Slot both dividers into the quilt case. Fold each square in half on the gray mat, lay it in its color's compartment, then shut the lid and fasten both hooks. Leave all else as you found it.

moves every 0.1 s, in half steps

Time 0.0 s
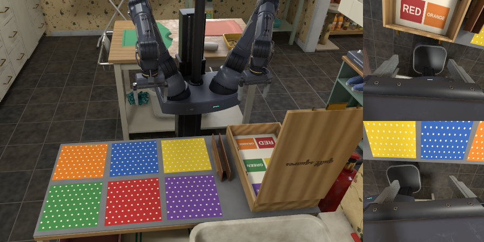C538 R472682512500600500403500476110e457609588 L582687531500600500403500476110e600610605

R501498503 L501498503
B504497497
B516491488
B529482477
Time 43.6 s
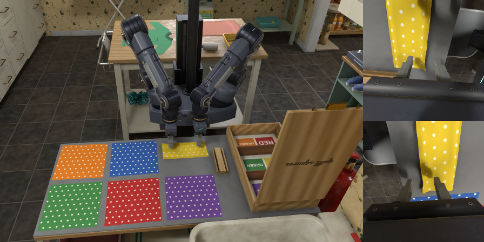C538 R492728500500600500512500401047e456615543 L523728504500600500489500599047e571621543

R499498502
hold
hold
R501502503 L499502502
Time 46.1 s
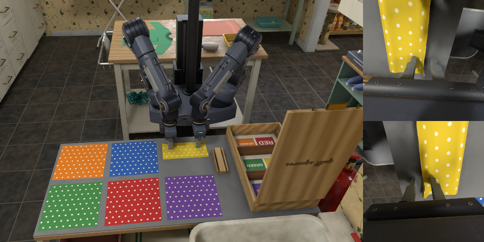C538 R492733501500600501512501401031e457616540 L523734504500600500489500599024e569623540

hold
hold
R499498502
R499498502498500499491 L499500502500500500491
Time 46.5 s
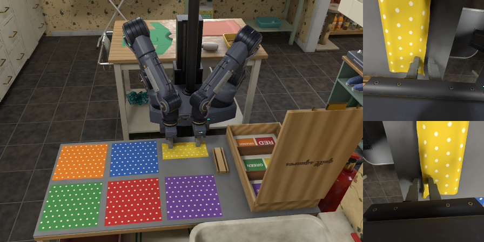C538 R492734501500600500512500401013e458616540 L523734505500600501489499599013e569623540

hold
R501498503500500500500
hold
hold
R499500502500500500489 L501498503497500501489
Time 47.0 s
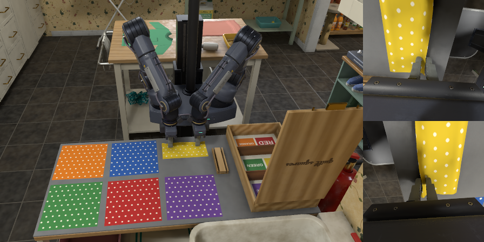C538 R492733501500600500512500401011e458616540 L523734505500600501489499599011e569623540

hold
L501498503500500500500
hold
hold
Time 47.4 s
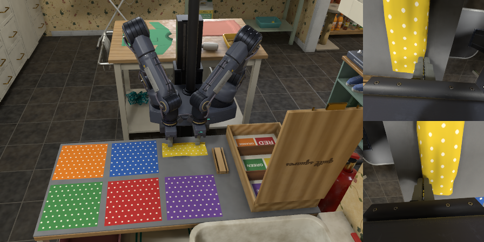C538 R492734501500600500512500401002e457616540 L523733505500600500489500599002e569623540

hold
R500492500 L500492500
R501484498 L501484498
R503474497 L501474496
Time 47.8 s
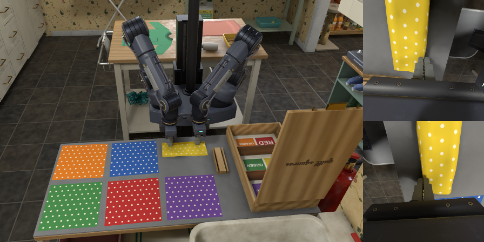C538 R492731501500600500512500401002e457616541 L523731504500600500489500599002e569622541

R502464494 L502466494
R502460488 L502460490
R503460482 L502460484
R502464477 L503464475
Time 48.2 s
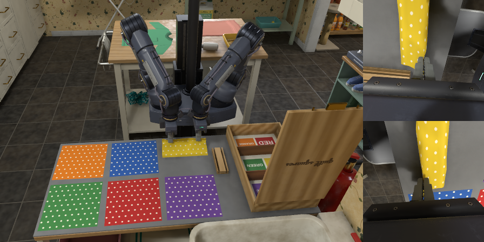C538 R492723498500600500512500401002e455614544 L523724501500600500489500599002e572620543

R504466474 L504466472
R505468470 L505468470
R506470468 L506470468
R504472467 L504472467
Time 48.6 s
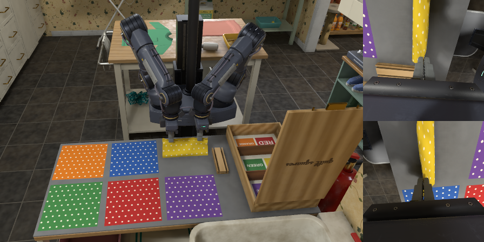C538 R493717491500600500512500401002e455615544 L524717494500600500489500599002e573621543

R504472467 L504472467
R504474463 L505474464
R504478461 L506478462
R505484459 L505484459
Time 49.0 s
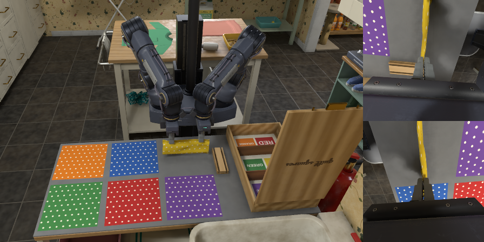C538 R494712482500600500512500401002e456616541 L525712486500600500489499599002e573623541

R506488462 L505488459
R506494462 L504494461
R505498464 L505498465
R504498472 L504498474
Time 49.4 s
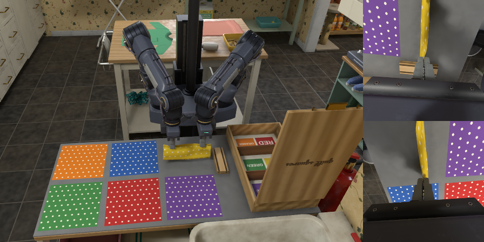C538 R495711474500600500512501401002e459619536 L526711477500600501489499599002e571626536

R502498484 L504498484
L503498493
R500498500
hold
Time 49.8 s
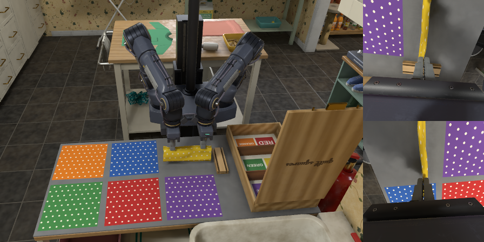C538 R495711472500600500512500401002e459620534 L526711476500600500489500599002e571627535

hold
hold
hold
hold
hold
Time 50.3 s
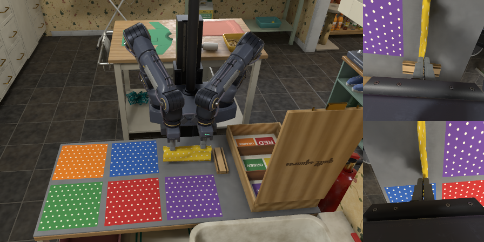C538 R495711472500600500512500401002e459620534 L526711476500600500489500599002e571627535

R504488501 L501488503
R506476500498500499500 L506476502498500499500
R509458499 L508458501
R513444501498500499500 L513444499496500500500
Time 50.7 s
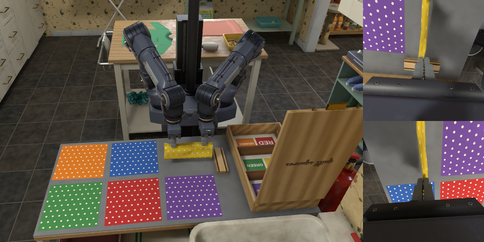C538 R496705472500600499512499401002e459619536 L527705475500600499489501599002e571626537

R524436499496500500500 L525436497
R537440497496500500500 L537440497496500499500
R553460495494500500500 L553460497494500498500
R567478493490500498500 L567476493490500498500
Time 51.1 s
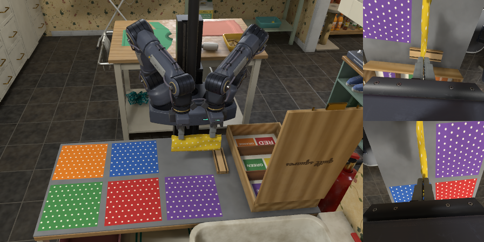C538 R504695471500600496512496401002e462617537 L534695475501600496489504599002e576622542

R573490494490500498500 L574490492489500500500
R575496494490500498500 L576496493490500498500
R576498493490500498500 L575500494492500499500
R575500494490500498500 L573500494492500499500
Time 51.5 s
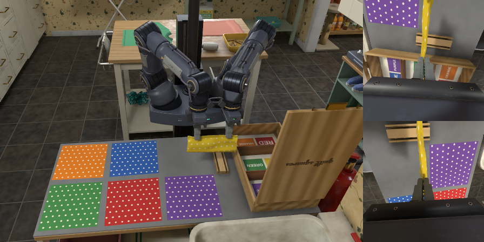C538 R521694469501599488511488401002e470618535 L552694472501599488489512599002e584619548

R575498494492500499500 L575498494490500498500
R575498494492500499500 L575498494490500498500
R573498494492500499500 L573498494492500499500
R571500493490500498500 L571498493492500499500
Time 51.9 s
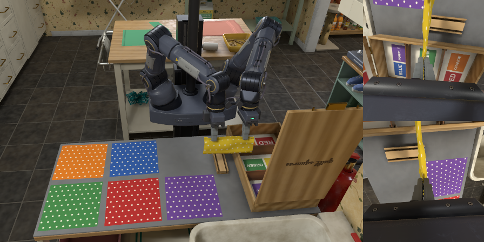C538 R537694467502598483511483402002e480621532 L568694471502598482489518598002e591618553

R571500493490500498500 L573498494492500499500
R573498494490500498500 L573498494492500499500
R573498494492500499500 L573498494490498498500
R571500493492500499500 L571498493490498498500
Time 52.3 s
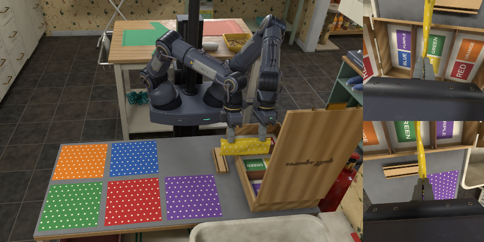C538 R551694466502597477511477403002e491625531 L582694469502597477489523597002e596617557

R571500493490500498500 L570498495492500499500
R573498494490500498500 L571498493492500499500
R571498493490500498500 L573498494490500498500
R569500492490500498500 L571498493488500498500
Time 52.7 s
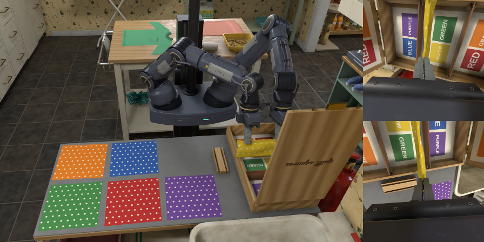C538 R569694464503595470511470405002e504632530 L599694467503595470489530595002e601618560

R567510492490500498500 L566508491490500498500
R559522492493500497500 L557522490494500498500
R538544489 L538544489
R516558487 L518558487498500499500
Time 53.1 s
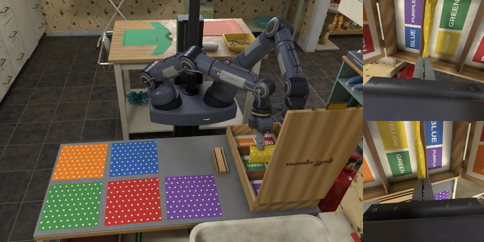C538 R579701461504594467511466406002e514641529 L610701465504594467489534594002e604620560

R503562482 L504562484
R501556481 L501554481
R500542483 L499542485
R500526489 L500526489
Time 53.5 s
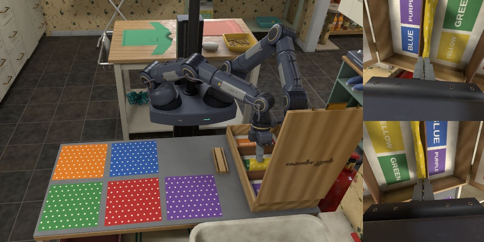C538 R580711458504594467511466406002e516647526 L611711461504594466489534593002e606624553

R497510497 L498510495
L498502499
R497498501
hold
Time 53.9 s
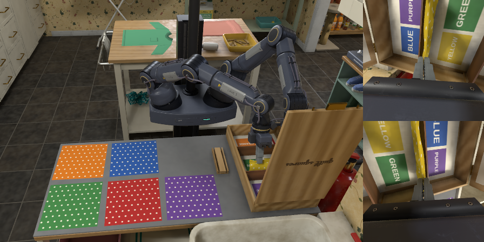C538 R580713457504594466511466406002e517648525 L611713460504594466489534593002e606625552

hold
hold
hold
R495498502 L496496500
hold
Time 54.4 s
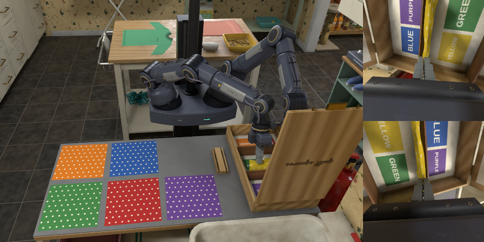C538 R580713457504594467511466406002e516648525 L611713460504594466489534593002e606625552

hold
R497498501
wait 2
R497498503 L497498503
R497498507 L497498507502500501500
R495500513502500501500 L495500513
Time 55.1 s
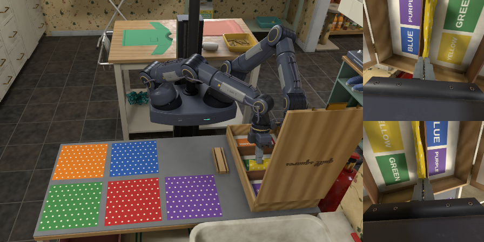C538 R580713457504594467511466406002e516647525 L610713461503594467489533594002e606625552

R496502522506500502500 L497502520504500500500
R496504528508500501500 L496504528508500501500
R493504534509500499500 L493506534510500502500
R493506536511500500500 L493506536511500500500
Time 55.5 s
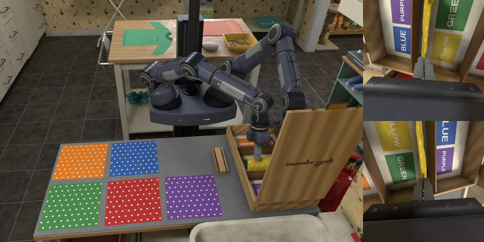C538 R579714462503596471511471405002e515645526 L610714466503596472489529595002e606624554

R495508536510500502500 L493508534511500500500
R495512535510500502500 L495512535510500502500
R495514535510500502500 L495514535510500502500
R493516534511500500500 L493514534510500502500
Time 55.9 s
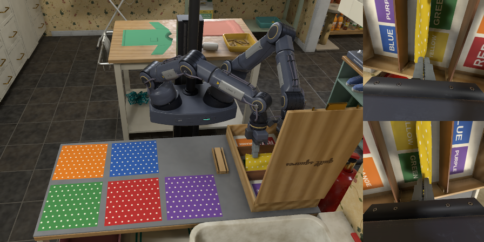C538 R578717469502598479511479403002e514644526 L609717473502598479489521597002e606623555

R494518532511500500500 L494518532513500501500
R493520529513500501500 L495520530513500501500
R494524528512500502500 L494524526511500500500
R495526524512500502500 L495524524510500502500
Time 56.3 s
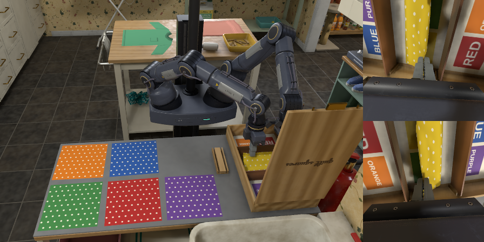C538 R578721476501599487511487402002e513644526 L608722479502599487489513598002e606624554

R497526520512500502500 L496524522512500502500
R495528518513500501500 L497528520513500501500
R496528516511500500500 L497528514513500501500
R496526511511500500500 L496524509510500502500
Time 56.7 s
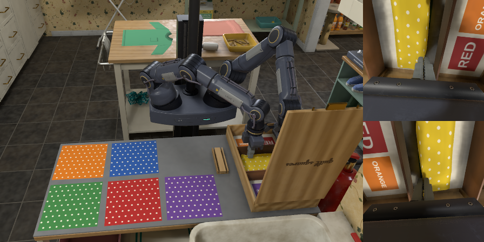C538 R577728479500600496511496401002e514647523 L608728482500600496489504599002e607626551

R497518507508500501500 L498518506508500501500
R497512503506500500500 L498514506506500500500
R499504504
hold
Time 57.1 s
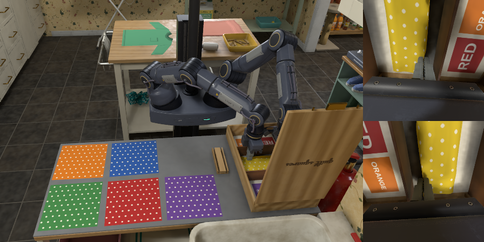C538 R577731480500600500511500401002e514650522 L608731483500600500489500599002e607628548

hold
R497498501
hold
R497498501500500500510 L497498501500500500510
R497498501 L498498499
R498498499500500500517 L498498499500500500517
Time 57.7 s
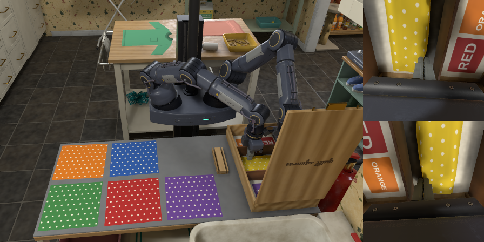C538 R577731480500600500511500401002e514650522 L608731483500600500489500599002e607628548

R499498497 L499498497
R500496496 L500496496
R499496497 L499494497
R498494499 L498494499
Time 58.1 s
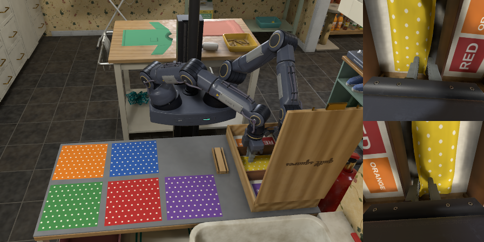C538 R577730479500600500511500401019e515651522 L608730482499600500489500599019e607629548

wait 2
L497498501
hold
R497498501 L497496501
R497490501 L497488501
